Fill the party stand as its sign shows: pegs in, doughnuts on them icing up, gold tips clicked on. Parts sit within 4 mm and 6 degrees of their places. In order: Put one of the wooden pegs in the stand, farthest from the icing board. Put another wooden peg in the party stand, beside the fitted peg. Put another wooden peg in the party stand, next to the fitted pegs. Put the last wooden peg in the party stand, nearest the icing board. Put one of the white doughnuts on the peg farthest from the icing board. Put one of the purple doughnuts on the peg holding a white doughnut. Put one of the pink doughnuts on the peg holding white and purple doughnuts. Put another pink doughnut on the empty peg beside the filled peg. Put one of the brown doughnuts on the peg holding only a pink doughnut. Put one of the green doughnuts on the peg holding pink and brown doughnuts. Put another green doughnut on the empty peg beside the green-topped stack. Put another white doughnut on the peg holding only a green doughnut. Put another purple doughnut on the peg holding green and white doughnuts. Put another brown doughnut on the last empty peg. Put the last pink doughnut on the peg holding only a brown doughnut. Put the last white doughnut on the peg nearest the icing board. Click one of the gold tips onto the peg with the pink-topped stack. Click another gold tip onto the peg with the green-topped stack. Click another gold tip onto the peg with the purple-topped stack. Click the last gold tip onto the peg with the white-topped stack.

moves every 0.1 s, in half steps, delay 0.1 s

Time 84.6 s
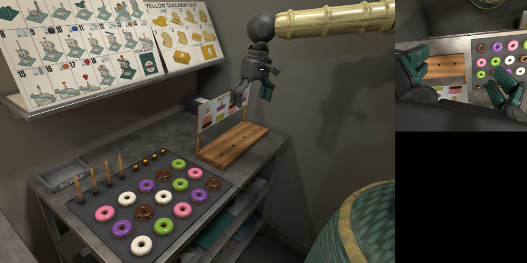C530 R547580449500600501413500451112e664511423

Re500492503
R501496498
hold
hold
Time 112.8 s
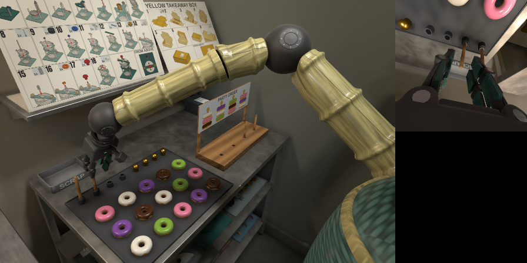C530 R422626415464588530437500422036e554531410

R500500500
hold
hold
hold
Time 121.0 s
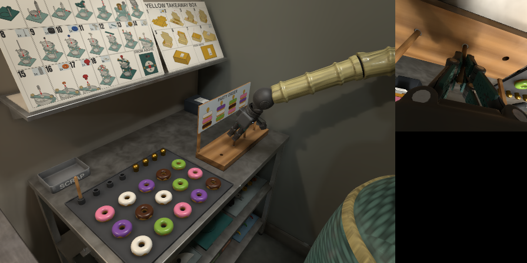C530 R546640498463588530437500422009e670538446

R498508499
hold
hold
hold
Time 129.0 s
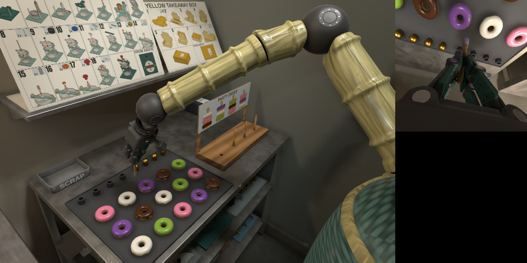C530 R456622429463588530437500422009e584518423

R600502542e588480529
R599500544e590484525
R598500541e591488524
R598500541e592490522
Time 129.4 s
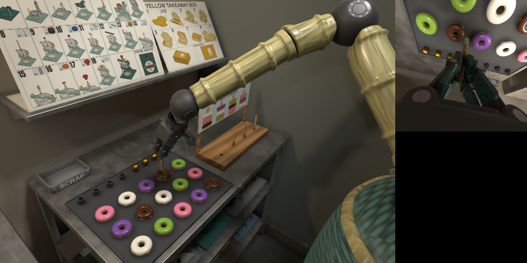C530 R475623437463588530437500422009e599515427

R598500541e594492521
R596500542e594498521
R594500548e595504519
R591500551e596510517
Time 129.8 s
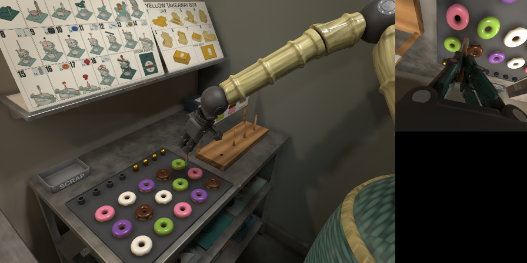C530 R499623447463588530437500422009e626514433

R587500560e595516519
R580498567e589522520
R572500574e584526521
R567500578e578530519
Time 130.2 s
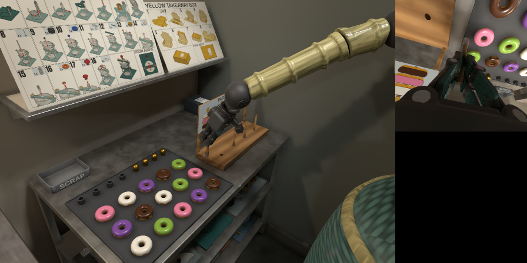C530 R518623462463588529437500422009e646519437

R560500578e567532516
R551500569500500500500
R539500552
R524498532
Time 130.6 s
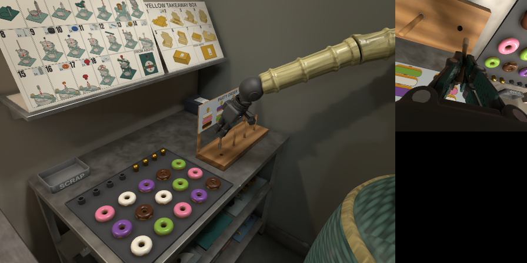C530 R530623477463588529437499422009e659525440

R508498516
R502498504
hold
hold
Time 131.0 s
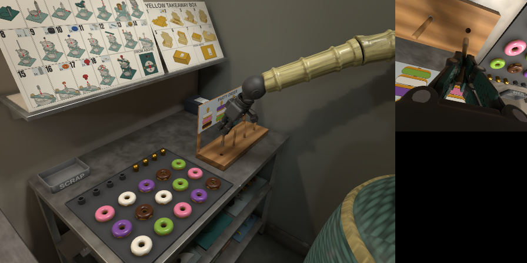C530 R531623479464588529437500422009e661526440

hold
hold
R497500498
hold
hold
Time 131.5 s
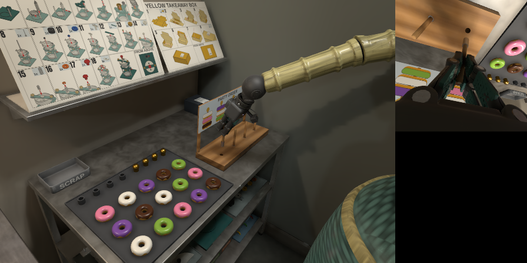C530 R531623479464588529437500422009e660526440

hold
R500516500
R498534499e492512511
R498542499
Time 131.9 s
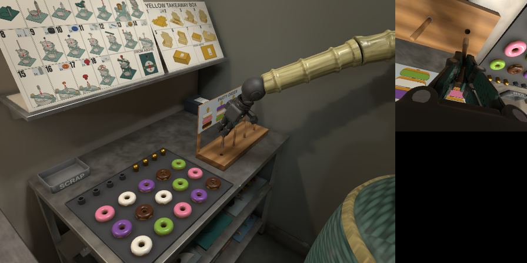C530 R531625479464588529437500422009e660526441

R500538500
R501528498
R500522497
R501528498
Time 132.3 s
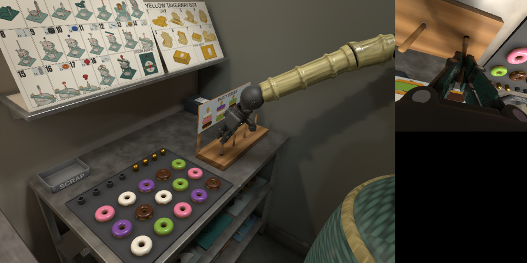C530 R531633479463588529437500422009e657528443

R500534500e490512510
R498534499e491514513
R498526499
R500512497
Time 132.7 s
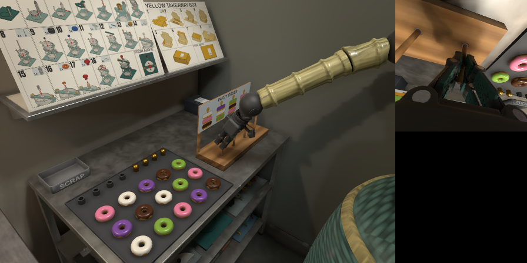C530 R531640479463588529437500422009e655530445

hold
R500506500
hold
R500506500498500499540
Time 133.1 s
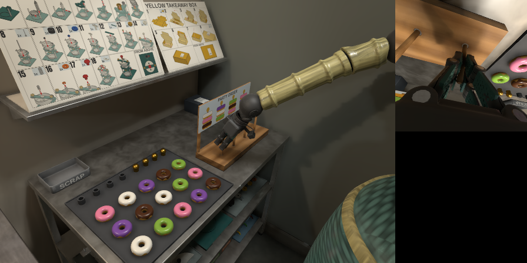C530 R531640479463588530437500422009e655530445

R500506500500500500540
R500506500500500500540
R500500500500500500540
R498498499500500500527
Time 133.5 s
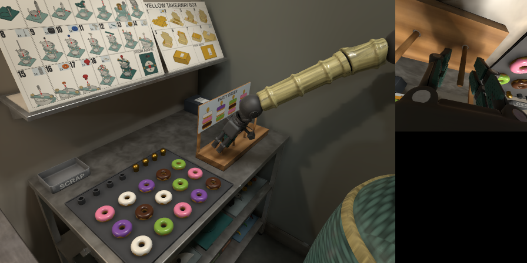C530 R531641479463588529437500422063e654530445

hold
hold
hold
R501496498
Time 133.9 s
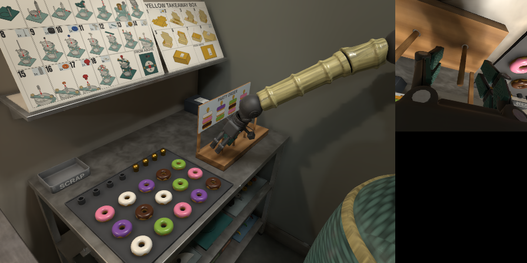C530 R530641479463588529437500422075e654530445

R507480493
R515460486
R520442480e538482478
R514438473e536482477
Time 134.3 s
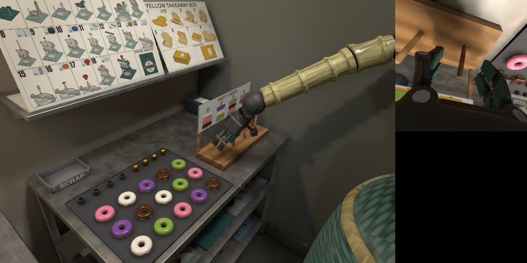C530 R533635477463588530437500422075e657528443

R492450460497500498500e505476479
R465470445496500495500e466472485
R443490435494500491500e431472493
R433504429491500489500e411478497
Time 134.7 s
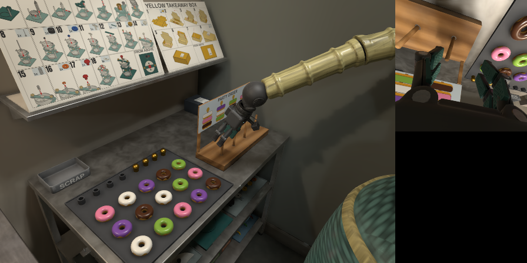C530 R529626467465590528437500422075e658523439

R428514429489500487500e400486499
R428518429488500486500e397492500
R430520430487500483500e398500501
R430520430487500483500e398508501
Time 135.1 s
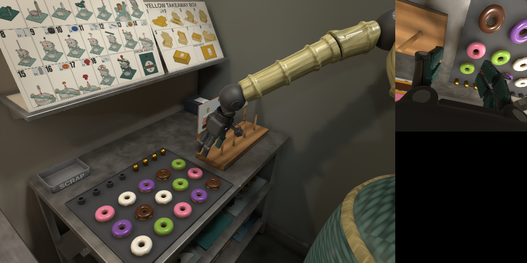C530 R511629449477595519437500423075e631519438

R428522429486500485500e397514500
R430520430486498485500e399516496
R431522428487498483500e400520495
R430522430486500485500e401526493
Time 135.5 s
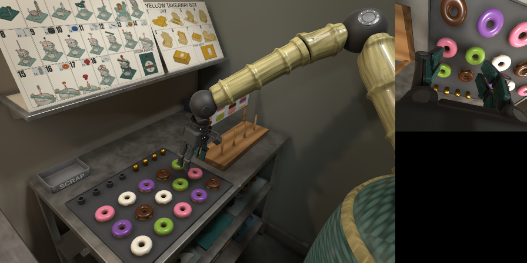C530 R498633435488599510437500422075e614521438

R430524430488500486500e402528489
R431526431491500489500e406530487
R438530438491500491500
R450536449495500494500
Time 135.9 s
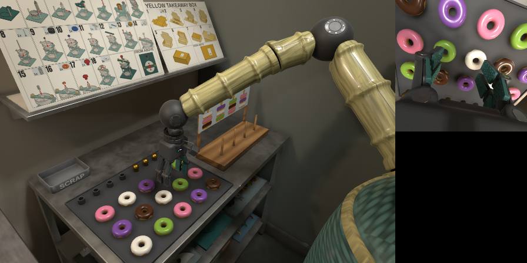C530 R481640419499600501437500422075e587529434

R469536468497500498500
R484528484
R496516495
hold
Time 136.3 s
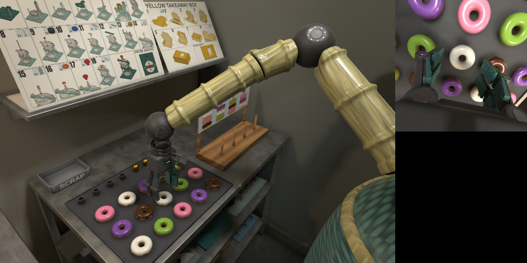C530 R476646414500600500437500422075e580532433

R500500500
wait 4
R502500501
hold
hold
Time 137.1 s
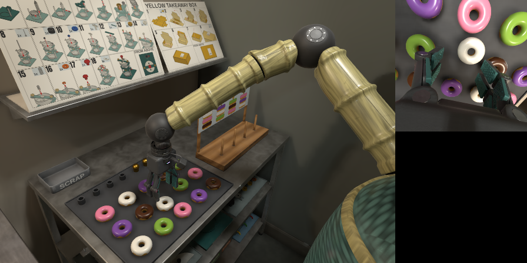C530 R476647414500600500437500422075e580532433

hold
R503500492500486500500e504508508
R505500486500474500500e506512512
R505500486500468500500e506510512
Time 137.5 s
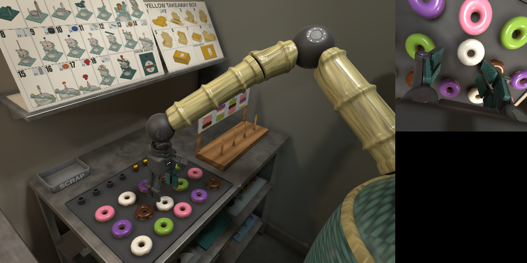C530 R477647413500600500443500418075e580533434

R504498488500468500500e506510512
R503498490500468500500
R504500491500468500500
R504500491500468500500
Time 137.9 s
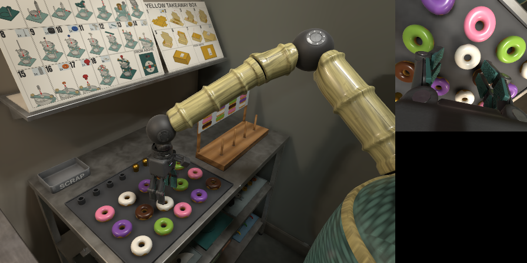C530 R477646411500600500465500406075e582535436

R504500488500468500500
R503500485500468500500e505514514
R505500486500472500500
R503500492500484500500
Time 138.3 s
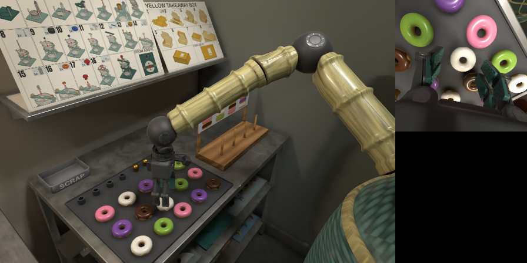C530 R478646408500600500491500400075e582538439

hold
hold
hold
R499512502
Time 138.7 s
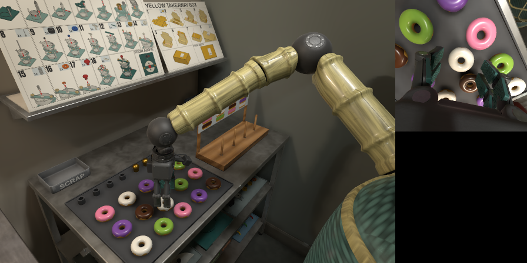C530 R478646407500600500493500400075e582538439

R497524500
R498530499
R498530499
R500526500e494516505
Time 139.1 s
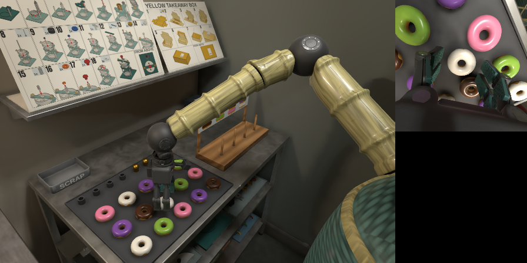C530 R478652407500600500493500400075e580540439

R500520500
hold
R501502498
hold
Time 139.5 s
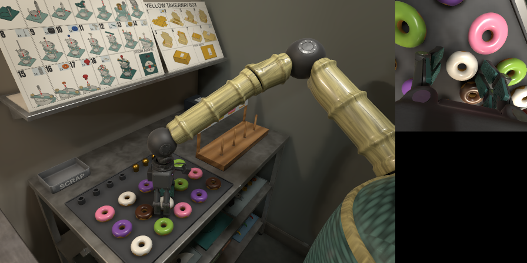C530 R478655407500600500493500400075e579542439

hold
R500500500500500500474
hold
hold
hold
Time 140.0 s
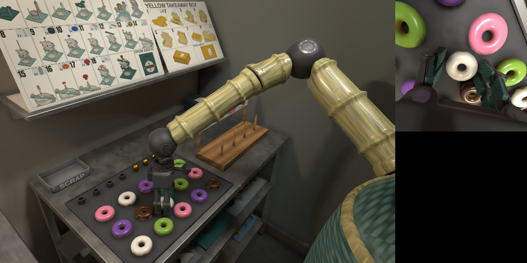C530 R478655408500600500493500400057e580542439

R500498500
R498482499
R502460501
R513440517e536476504
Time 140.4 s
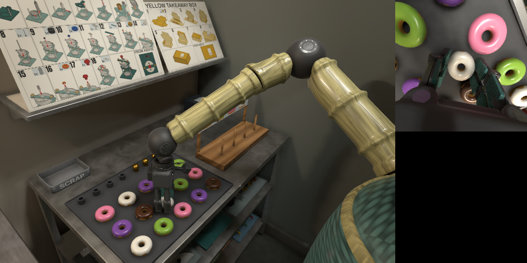C530 R478654408500600500493500400049e580541439

R526432536e555476512
R542440558499504502500e570478519
R555454571500506500500e580482523
R563464580500508500500e583488525
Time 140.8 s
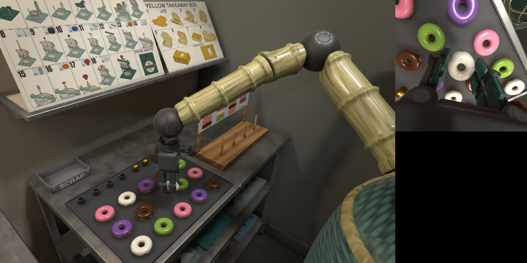C530 R484640415499600500492500400049e591536441

R564470586500510500500e584494524
R563474584501512498500e579496520
R564474583500512497500e577496516
R564472583501512498500e577496513
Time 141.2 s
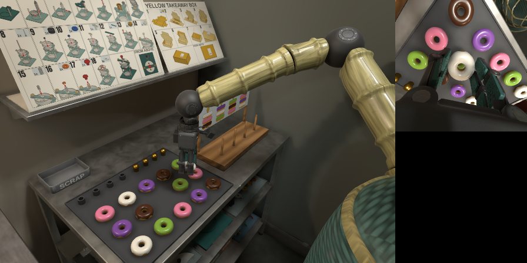C530 R500633435500600500483500401049e614534447

R565474584501514498500e573500511
R564476586500514500500e572502510
R563476584500514500500e569504507
R564480586501514498500e564504504
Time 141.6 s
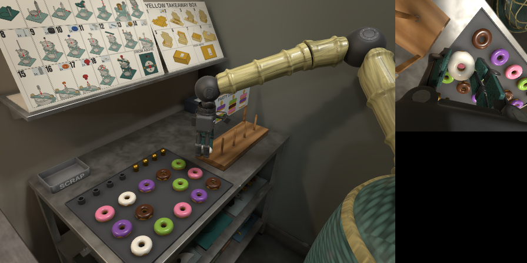C530 R513628452499600500474500403049e627534449

R563484584501514498500e558508505
R564490586501516498500e557512506
R566496587501516498500e555512505
R566500587501514498500e551514505
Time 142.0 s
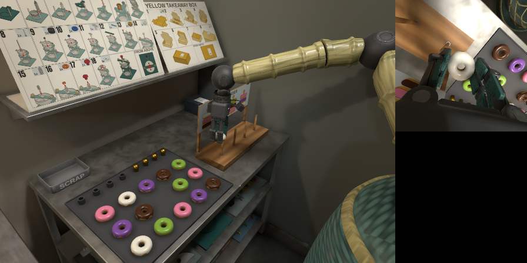C530 R529624473500600500462500408049e645537451

R566498587501514498500e548516505
R564498586500516500500e545516503
R564500586500514500500e540516502
R566500587501514498500e536518504
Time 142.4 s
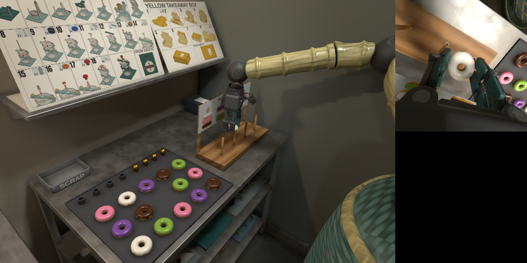C530 R544624493500600499452499413049e655541452

R564500586501514498500e534518505
R564500586503512500500e529518504
R564500586503510500500e525518503
R566500587501510498500e521520505
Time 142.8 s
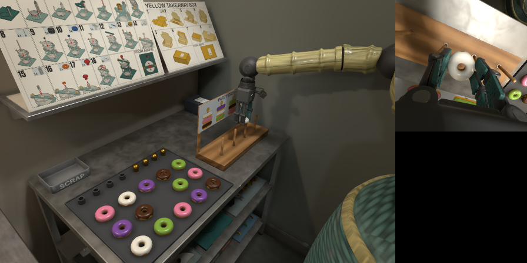C530 R557624509500600500444500417049e660544452

R564500586501510498500e515520506
R560500580501508498500e513520507
R555498571503506500500
R539498552
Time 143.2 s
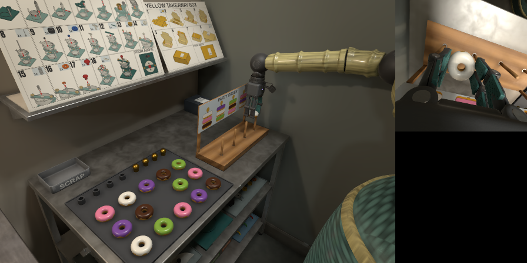C530 R574624530500600499438500422049e665550454

R524498535
R510498517
hold
hold
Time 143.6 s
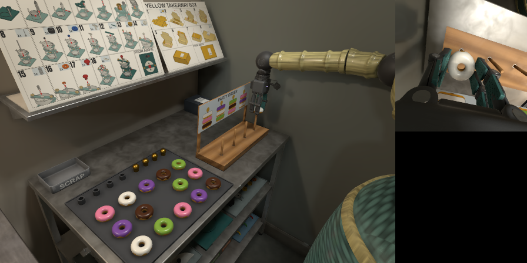C530 R579624537500600500437500422049e665551455

hold
hold
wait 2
R498498496
hold
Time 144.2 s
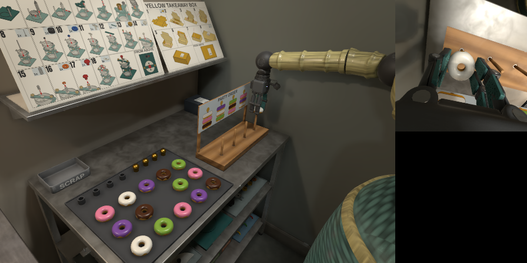C530 R578624537500600500437501422049e665550455

hold
hold
R500512500
R501526498
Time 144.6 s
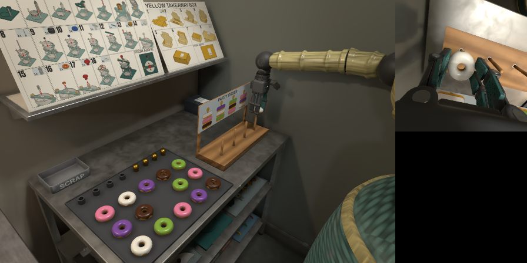C530 R578625536500600500437501422049e665551455

R501538498e503516507
R500544500e503522510
R498554499e500524510
R498564499e499526512
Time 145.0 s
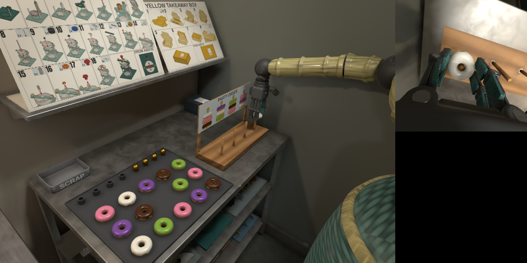C530 R578633537501600500437501422049e665554456

R500564497
R501558498
R501542498
R498528499
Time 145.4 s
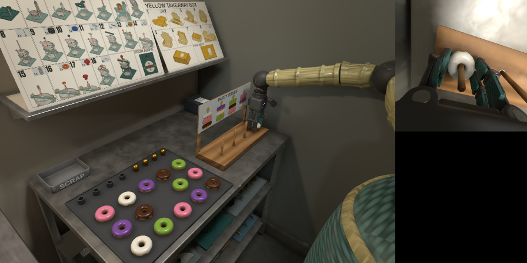C530 R579648536501600500437501422049e664559458

R498512499
hold
hold
R498500499500500500525
hold
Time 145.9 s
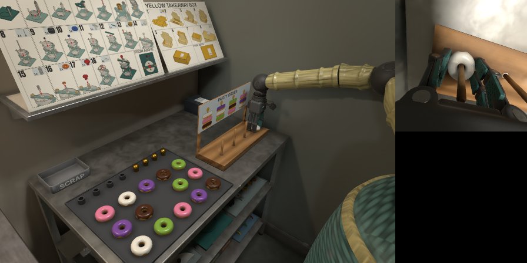C530 R578649536500600500437501422049e664560459

hold
hold
hold
hold
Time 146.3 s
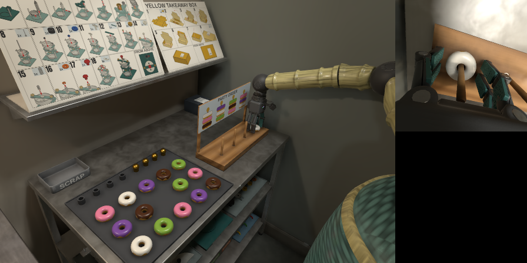C530 R578650536501600500437501422074e664560459

R500486500
R500464500e505492496
R500438497e506482492
R501418498e504472488
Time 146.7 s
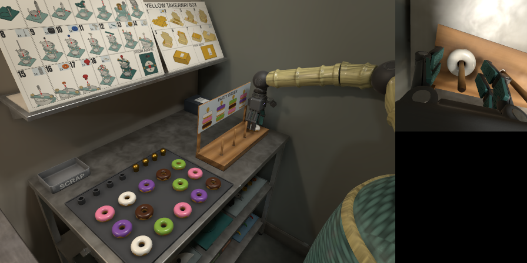C530 R579642536500600500437501422074e665558458

R494414491e501466486
R485428477e499468487
R471450455e501470486
R459470431e501470486
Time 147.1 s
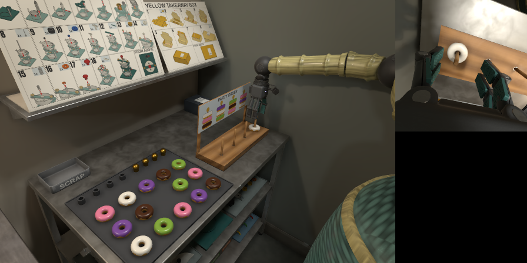C530 R575627531500600501437501422074e666550454

R450484415e499474487
R448492408e495476489
R446498407497500500500e491478491
R445500409e486478492
